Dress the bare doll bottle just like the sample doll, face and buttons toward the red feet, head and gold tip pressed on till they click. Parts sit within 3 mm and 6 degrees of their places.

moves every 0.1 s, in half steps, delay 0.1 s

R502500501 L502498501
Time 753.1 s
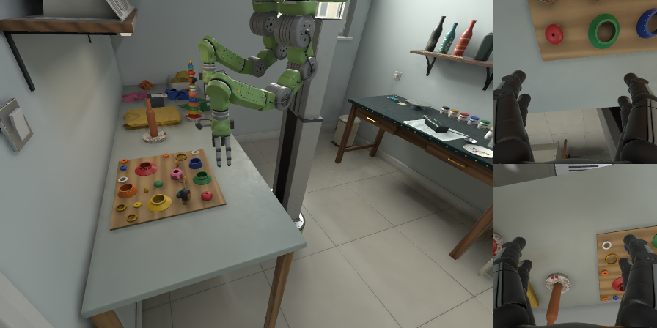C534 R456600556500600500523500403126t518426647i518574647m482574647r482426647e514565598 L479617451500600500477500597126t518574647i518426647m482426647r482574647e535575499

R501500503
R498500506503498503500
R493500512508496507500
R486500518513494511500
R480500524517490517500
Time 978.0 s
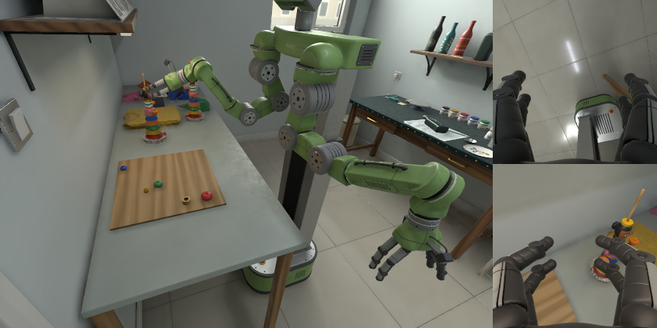C534 R398581520411543514515499599055t518464646i518536646m482536646r482464646e504609531 L606633341509598483400509502126t518574647i518426647m482426647r482574647e569597416

R538528398502480496500
R540530399500480496500
R541532399499480497500
R544534403499478497500
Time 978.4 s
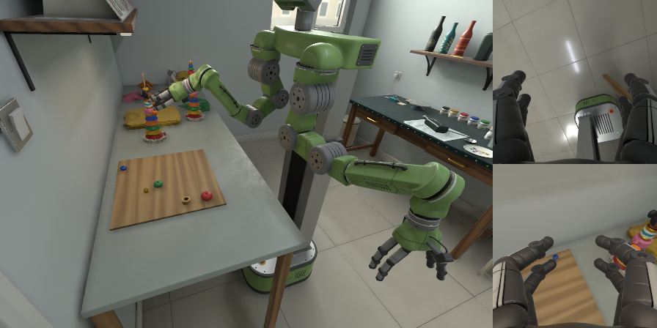C534 R407587497411545503502498600055t518464646i518536646m482536646r482464646e508611529 L606633341509598483400509502126t518574647i518426647m482426647r482574647e569597416

R546536407500476496500
R549542411500474496500
R553548415500472496500
R557552422502468496500
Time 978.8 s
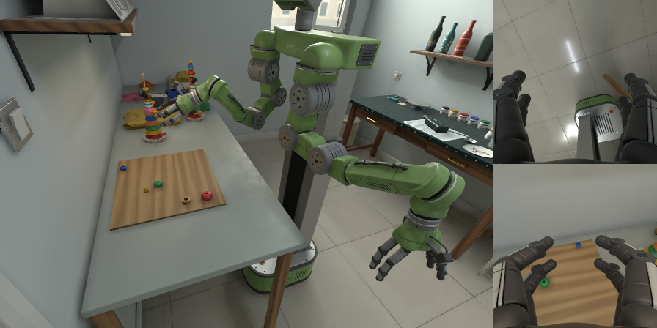C534 R417595477412547488485497599055t518464646i518536646m482536646r482464646e512613529 L606633340509598483400509502126t518574647i518426647m482426647r482574647e569597416

R559554425503466495500
R561558431501466494500
R563562434501464494500
R565566440500462496500
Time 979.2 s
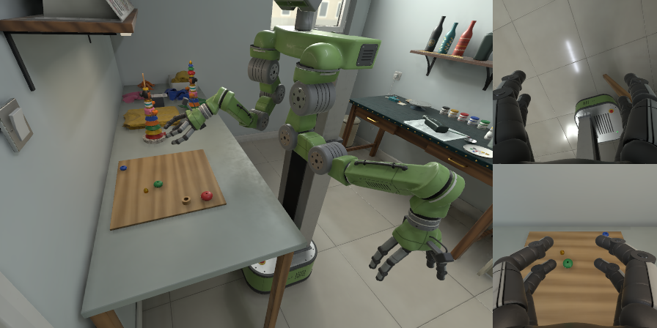C534 R430607461419550469462497592056t518464646i518536646m482536646r482464646e517616533 L606633341509598483400509502126t518574647i518426647m482426647r482574647e569597416

R567568443500462496500
R568568446501462494500
R569570449501460494500
R569570449501460494500
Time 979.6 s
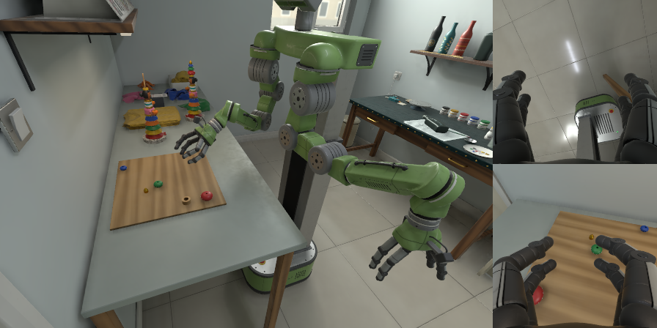C534 R444621448432553449439497579056t518464646i518536646m482536646r482464646e522619539 L606633341509598483400509502126t518574647i518426647m482426647r482574647e569597416

R569570449501460494500
R565568449501462494500
R560562453500464496500
R546546466500472496500
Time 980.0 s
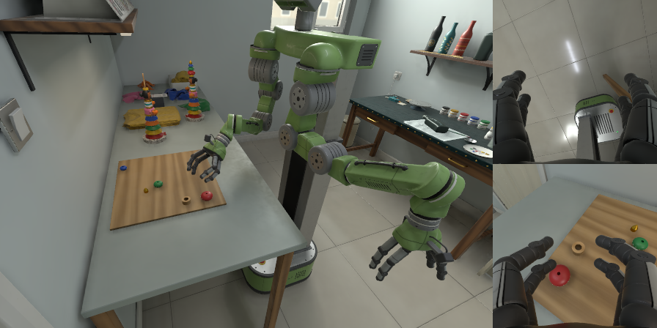C534 R459635436450556434420499560056t518464646i518536646m482536646r482464646e524622543 L606633341509598483400509502126t518574647i518426647m482426647r482574647e569597416

R530532478500480496500
R516516488
hold
hold
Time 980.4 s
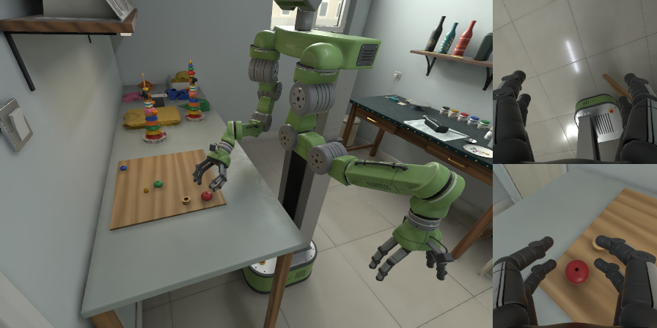C534 R465641431459557429413500550056t518464646i518536646m482536646r482464646e524623544 L606633341509598483400509502126t518574647i518426647m482426647r482574647e569597416

hold
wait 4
R498510504
R496524503
R496536503502498501500
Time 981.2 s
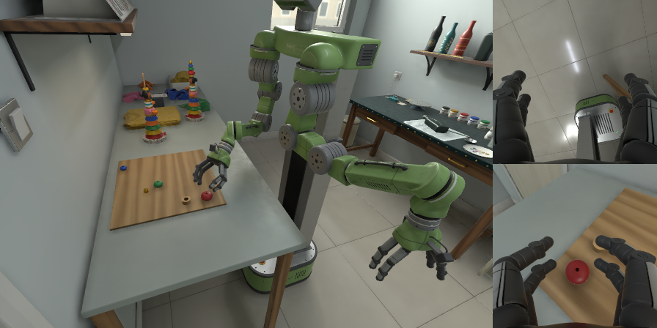C534 R465642432459557429413500550056t518464646i518536646m482536646r482464646e524623544 L606633341509598483400509502126t518574647i518426647m482426647r482574647e569597416

R499542502
R501538503
R501528503t500503500i500497500m500497500r500503500
R499520502t500508500i500492500m500492500r500508500
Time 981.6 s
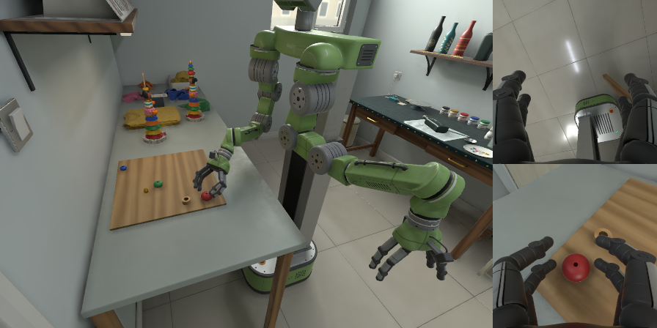C534 R465649432460558429413500549056t518464646i518536646m482536646r482464646e524625544 L606633341509598483400509502126t518574647i518426647m482426647r482574647e569597416

R499516502t500501500i500498500m500498500r500502500
R501510503t500505499i500493499m500493499r500507499
Rt500503500i500497500m500497500r500503500
Ri500495500m500495500r500504500
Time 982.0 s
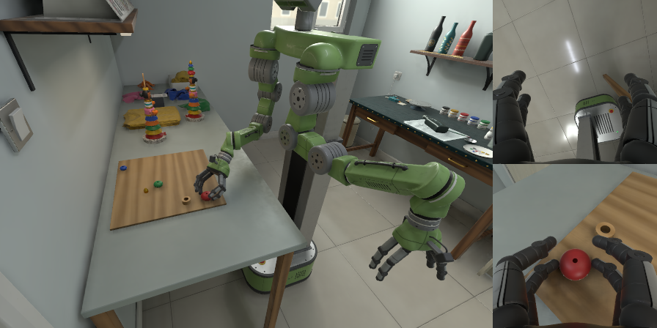C534 R464654432460558429413500549047t518468646i518531646m482532646r482469646e524625545 L606633341509598483400509502126t518574647i518426647m482426647r482574647e569597416

Rt500504501i500496501m500501501r500499501
Rt500501500i500498500m500497500r500503500
R499498502t500503499i500495499m500493499r500507499
R499488502
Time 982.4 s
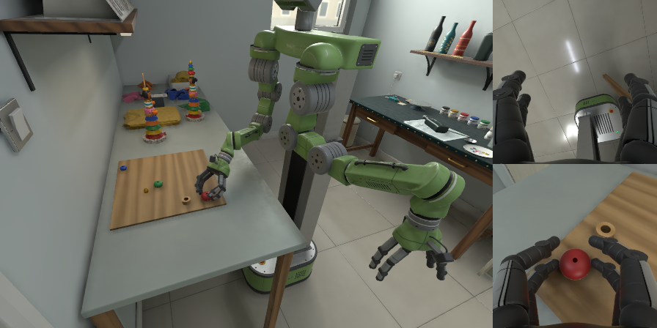C534 R465654432460558429413500549037t518473647i518526647m482531647r482469647e524625545 L606633341509598483400509502126t518574647i518426647m482426647r482574647e569597416

R499478502t500504499i500494498m500491498r500509498
R499468502i500496499m500491498
R501466503
R499476502
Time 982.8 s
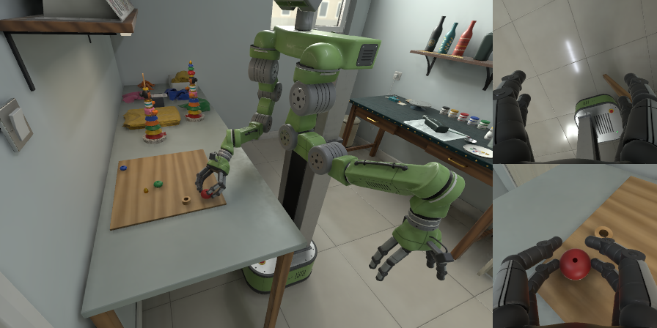C534 R464651432460558429413500549029t518476646i518521645m482530647r482470647e524625544 L606633341509598483400509502126t518574647i518426647m482426647r482574647e569597416

hold
R499498502
hold
R499498502
R492490510498506499500
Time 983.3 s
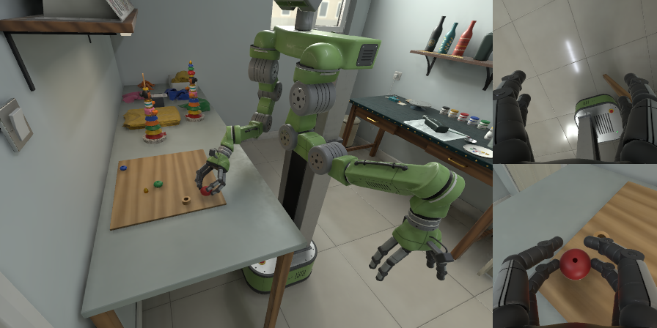C534 R464647432460558429413500549027t518477645i518520645m482530647r482470647e524624544 L606633341509598483400509502126t518574647i518426647m482426647r482574647e569597416

R481478522498510499500
R466462536499518502500
R454448550499524502500
R446440557500530500500
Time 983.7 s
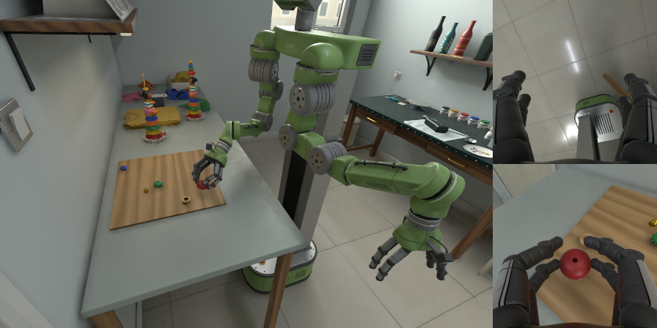C534 R459641437453557432418500557026t518477645i518520645m482530647r482470647e525623545 L606633341509598483400509502126t518574647i518426647m482426647r482574647e569597416

R441436561500532500500
R439432562500532500500e498490487
R439434562502534501500e493490483
R439432562502534501500e487490477
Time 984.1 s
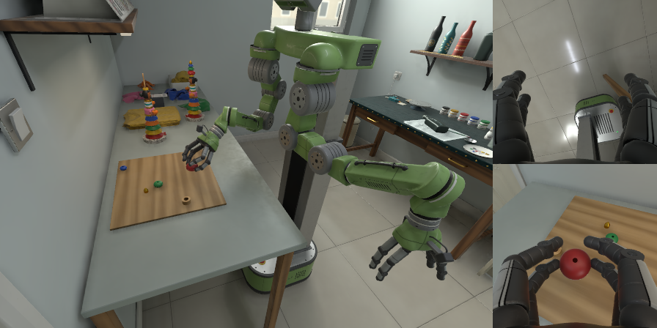C534 R446627450440557444432501574026t518477645i518520645m482530647r482470647e525620544 L606633341508598483400509502126t518574647i518426647m482426647r482574647e569597416

R438434564500534500500
R438434564500534500500
R439434565500532500500
R441434566500530500500
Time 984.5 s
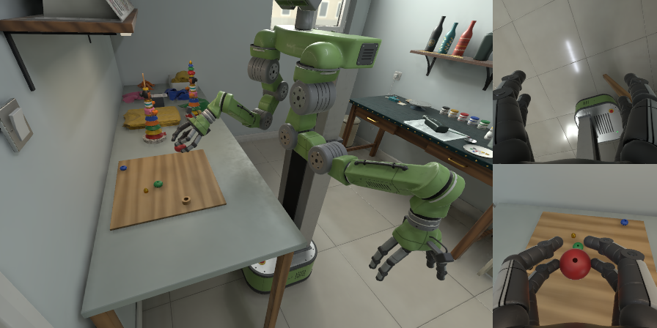C534 R433614463428557460452500587026t518477645i518520645m482530647r482470647e522618539 L606633341509598483400509502126t518574647i518426647m482426647r482574647e569597416

R442434569502530501500
R443438571502526501500
R445440575500524500500
R449444581500520500500e461488479 Le500498500
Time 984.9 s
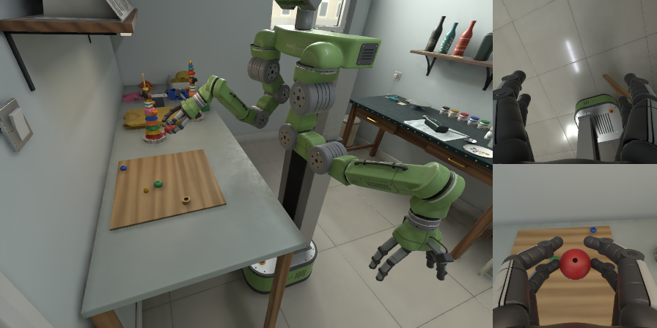C534 R421600478422557475469500595026t518477645i518520645m482530647r482470647e516613534 L606633340508598483400509502126t518574647i518426647m482426647r482574647e569597416

R450444582500516500500e458490481
R453446586500514500500 Le501506498
R456448588502512501500
R459454592502508501500
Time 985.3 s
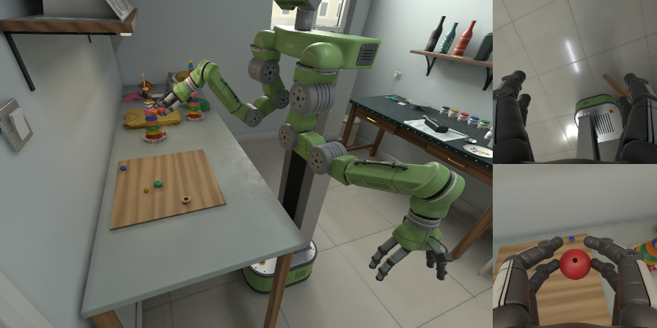C534 R410589496420557483480501598026t518477645i518520645m482530647r482470647e508609531 L606633341508598483400509501126t518574647i518426647m482426647r482574647e569597416

R462454595
R464456599
R464458599
R465460597
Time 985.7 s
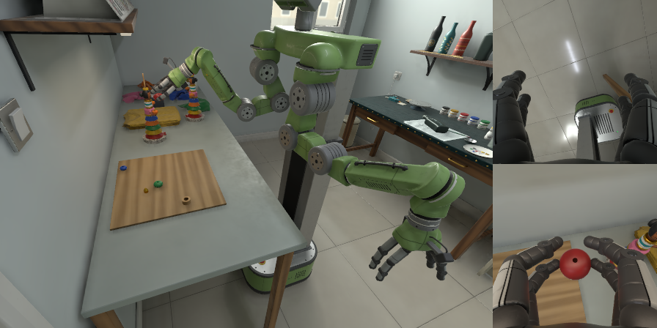C534 R402579516419557485482500598026t518477645i518520645m482530647r482470647e502604533 L606633341508598483400509502126t518574647i518426647m482426647r482574647e569598416

R465460597
R464458599
R462460598
R462460598
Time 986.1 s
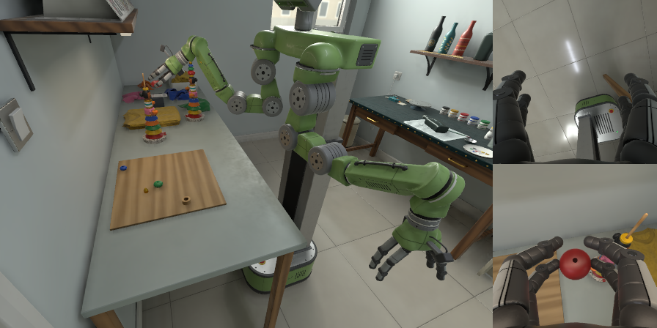C534 R394571536420558485482500598026t518477645i518520645m482530647r482470647e492597540 L606633341508598483400509502126t518574647i518426647m482426647r482574647e569598416

R462460595
R462462591499500502500
R467466582
R474474563
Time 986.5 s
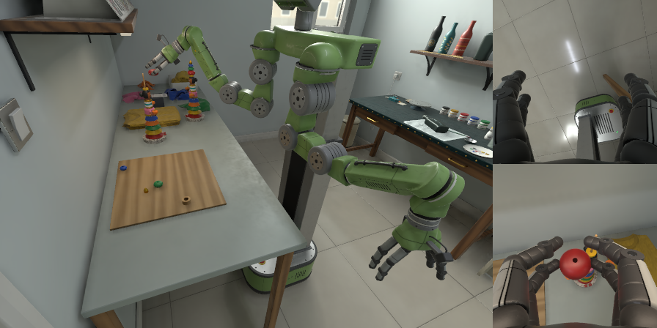C534 R386563556420558485482501598026t518477645i518520645m482530647r482470647e483588549 L606633341508598483400509502126t518574647i518426647m482426647r482574647e569598416

R483484543
R493492521
hold
hold
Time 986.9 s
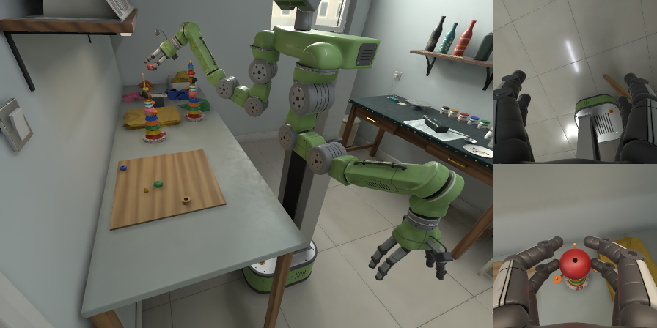C534 R382560563420557485482501598026t518477645i518520645m482530647r482470647e479583554 L606633341509598483400509502126t518574647i518426647m482426647r482574647e569598416

Re461530513
R502498501
hold
hold
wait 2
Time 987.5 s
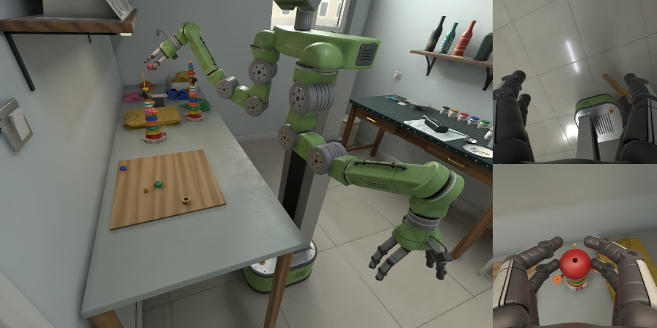C534 R382560563419557485482501598026t518477645i518520645m482530647r482470647e479583554 L606633341509598483400509502126t518574647i518426647m482426647r482574647e569598416

R488500498
R473502495e471504503 Le500498500
R461504492
R455506494
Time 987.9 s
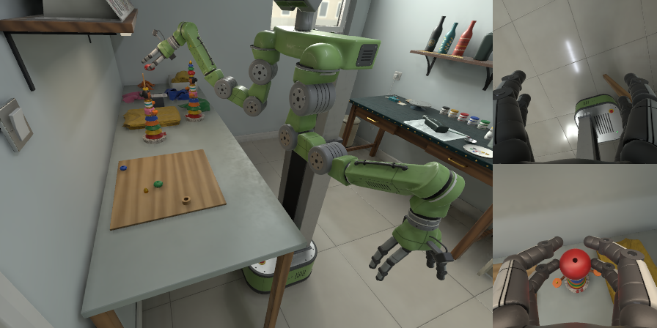C534 R378560562419557485482500598026t518477645i518520645m482530647r482470647e476583554 L606633341508598483400509502126t518574647i518426647m482426647r482574647e569598416

R460506494
R472506494
R488508498
R497512501
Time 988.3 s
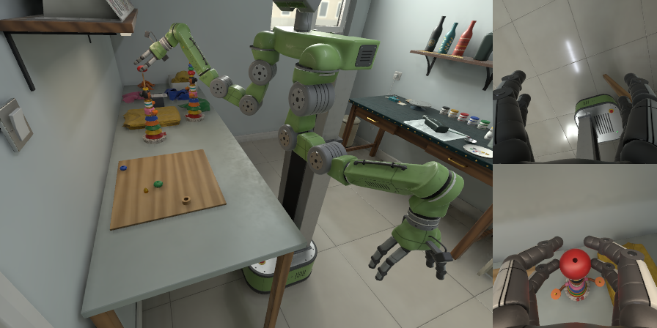C534 R371562561420557485482501598026t518477645i518520645m482530647r482470647e471582554 L606633341509598483400509502126t518574647i518426647m482426647r482574647e569597416

R502512501
R502512501
R502516501
R502520501
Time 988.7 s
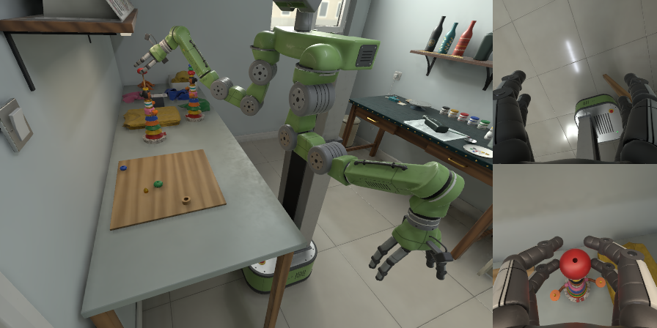C534 R370565561419557485482500598026t518477645i518520645m482530647r482470647e472584554 L606633341509598483400509501126t518574647i518426647m482426647r482574647e569597416

R502524501
R502528501
R504536502
R504542502
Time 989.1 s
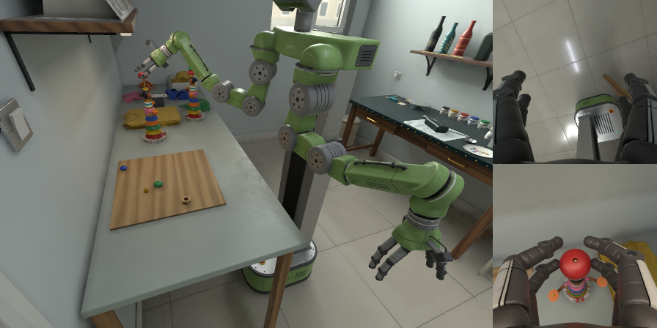C534 R370571561419557485482500598026t518477645i518520645m482530647r482470646e473588553 L606633341509598483400509502126t518574647i518426647m482426647r482574647e569598416

R502544501
R502542501
R502532501t500497500i500505501m500496499r500504499
R502522501t500490501i500512502m500503500r500497500
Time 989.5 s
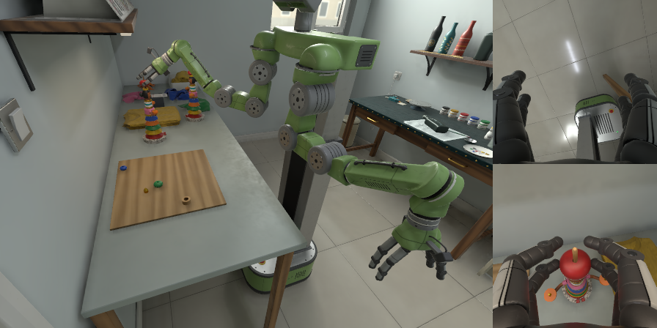C534 R370580561419557485482500598026t518477645i518520645m482530647r482470646e476594552 L606633341509598483400509502126t518574647i518426647m482426647r482574647e569598416

R504512502t500486501i500517502m500508500r500492500
Rt500488501i500515501m500508500r500492500
R502498501i500509500r500493500
Rr500497500
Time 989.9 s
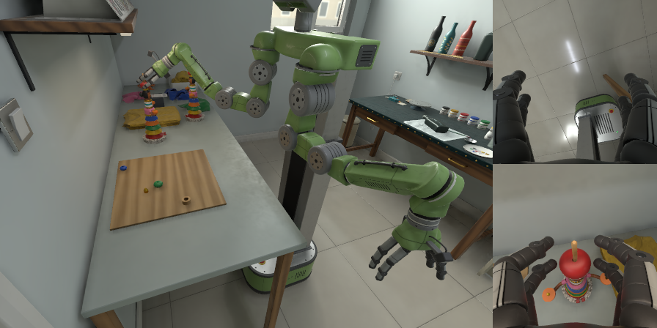C534 R370582561419557485482500598056t518464647i518536647m482536647r482464647e477596552 L606633341509598483400509502126t518574647i518426647m482426647r482574647e569598416

R504496502e506490497
R514488503e511488497
R527480505e512492500
R542470502e516494500
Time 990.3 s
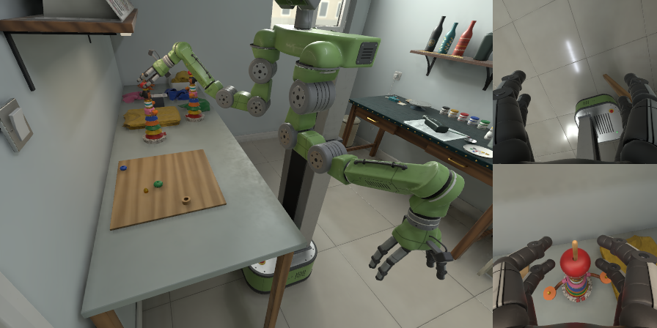C534 R371581561419557485482500598060t518462647i518538647m482538647r482462647e478594552 L606633341509598483400509502126t518574647i518426647m482426647r482574647e569597416

R552462492t500503500i500497500m500497500r500503500e521494495
R558468465t500505500i500495500m500495500r500505500
R560480437501498498500t500505500m500495500
R552498417t500504500i500495500m500495500r500505500
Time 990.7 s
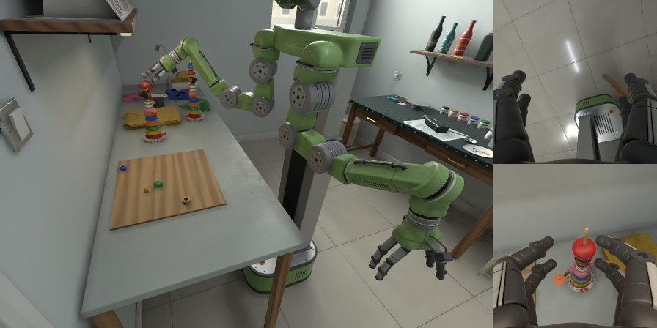C534 R381575558419557485482500598056t518465647i518536647m482536647r482464647e483594550 L606633341509598483400509502126t518574647i518426647m482426647r482574647e569597416

R544516408t500504499i500495499m500495499r500505499
R535530403t500502500i500498500m500498500r500502500
R530538403t500503499i500496499m500496499r500504499
R528540403t500499500i500500501m500500501r500500501
